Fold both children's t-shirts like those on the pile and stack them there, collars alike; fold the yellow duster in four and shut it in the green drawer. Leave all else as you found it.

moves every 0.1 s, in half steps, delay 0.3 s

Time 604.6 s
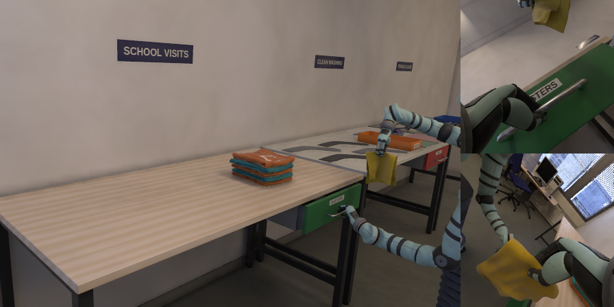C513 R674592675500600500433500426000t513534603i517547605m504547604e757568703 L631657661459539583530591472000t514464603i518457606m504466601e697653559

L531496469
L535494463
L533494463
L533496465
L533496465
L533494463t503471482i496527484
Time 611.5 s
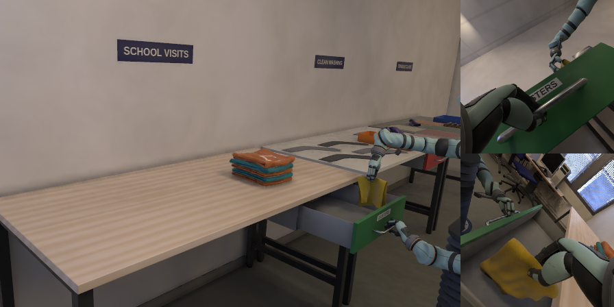C513 R672624685503600503433505426000t513534603i517547605m504547604e756586702 L670657624459540582529591470000t514464603i518458605m504467600e734645522

R498520490
R496524490506498496500
R494526490506498494500
R486522482506500494500
R479518474506500496500
R475514469504500496500
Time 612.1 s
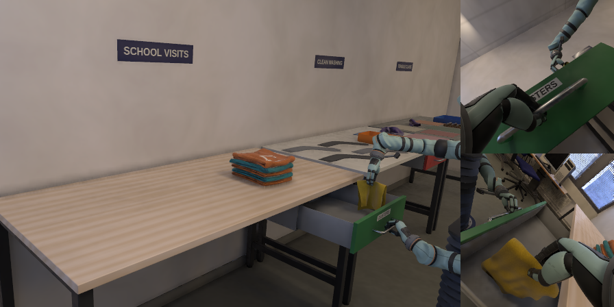C513 R671630683507600507434510426000t513534603i517547605m504547604e754587701 L670657624459540582529591470000t514464603i518458605m504467600e734645522

R473514469504500496500e462500479
R471516467504500498500e464502477
R469516463e464508475
R467516463
R467516463
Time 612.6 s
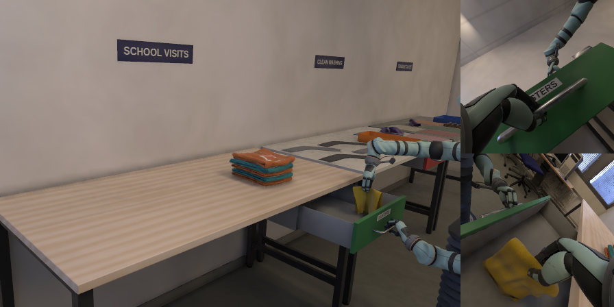C513 R664636676511599511434516426000t513534603i517547605m504547604e745588696 L670657624459540582529591470000t514464603i518458605m504467600e734645522

R467514463500500502500
R469514463498500504500
R469514463498500504500
R469514463498500504500
R469512463498500504500
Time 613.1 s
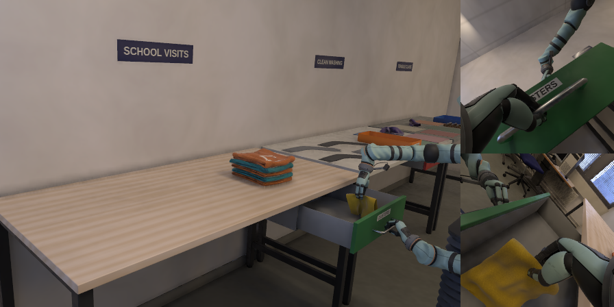C513 R654641667510599510434514426000t513534603i517547605m504547604e735591688 L670657624459540582529591470000t514464603i518458605m504467600e734645522

R469514465498500504500
R475514471496500506500
R480516476
R482516478498502504500 Lt500472484i496526484m500502498
R482516478496502504500
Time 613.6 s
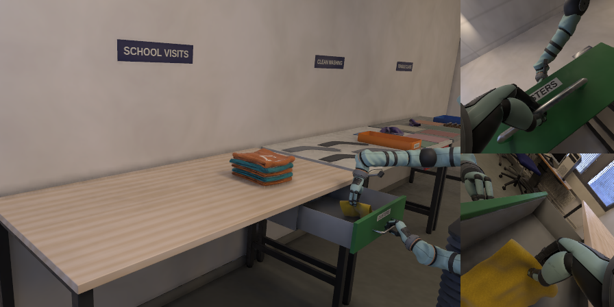C513 R646646658508599507434511426000t513534603i517547605m504547604e729594680 L670657624459540582529591470000t514464603i518458605m504467600e734645522

R482516480496500504500
R482518480498500506500
R486518482498500506500
R488518484496500504500
R490520486496500504500
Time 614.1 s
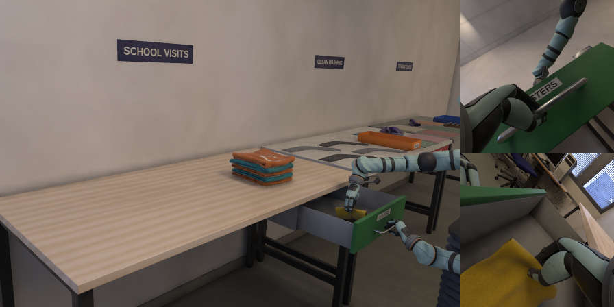C513 R639652652504600503433505426000t513534603i517547605m504547604e724598672 L670657624459540582529591470000t513464603i518458605m504467600e734645522

R492520486498500504500
R496510490
hold
hold
hold
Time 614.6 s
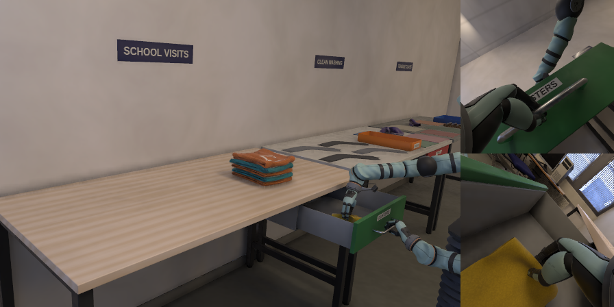C513 R636658649501600500433501426000t513534603i517548605m504547604e721601666 L670657624459540582529591470000t513464603i518458605m504467600e734645522

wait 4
R502500496498500502500
R500506496
R500508494498500502500
R500506494498502504500i500491497
R500502494t501507497i500494498m500499499
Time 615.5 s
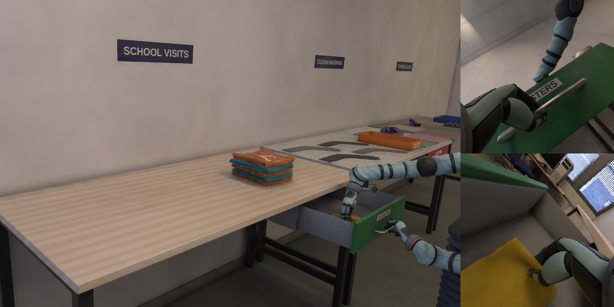C513 R636658649500600500433500426000t513534603i517548605m504547604e721601665 L670657624459540582529591470000t513464603i518458605m504467600e734645522

R500498496500500502500t500499500i501499500m500502500
R500494494t500490502i501507501m500508501
R500494494t500493502i501504501m500505501
R498494494t500488501i500510500m500509500
R498494494t500497500i500502500m500501500
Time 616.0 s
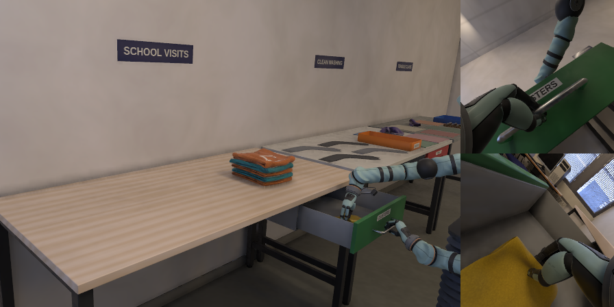C513 R635661648498600498433497426002t513533603i517548605m504548604e721602664 L670657624459540582529591470000t513464603i518458605m504467600e734645522

R500494494t500493500i500506500m500506500
R500494494t500498500i500501500m500501500
R500494494t500493500i500507500m500507500
R500494494t500499500i500502500m500501500
R500494494t500494500i500506500m500506500
